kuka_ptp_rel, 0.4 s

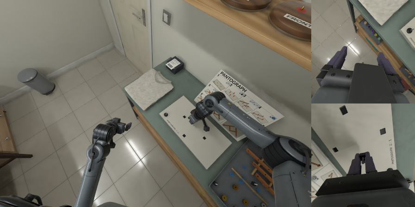R joints 65 29 -88 76 -74 -18 93, 503 -179 98, 0 0 -100, -66 75 0, 17. L joints -27 -1 3 133 -3 -78 0, 369 260 164, 47 2 -88, 1 -100 -2, 94. Torso joints 573. Base. Camera 220 14 865, 42 10 -90, 23 -97 0

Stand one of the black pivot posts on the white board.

R: PTP_REL {A1 2.59, A2 -11.67, A3 -3.26, A4 -18.38, A5 2.63, A6 5.11, A7 -13.63}
R: GRIP(9.9)
L: PTP_REL {A1 0.03, A2 0.09, A3 -0.12, A4 0.14, A5 0.06, A6 -0.18, A7 0.10}
SET_torso({t1 -1.1})
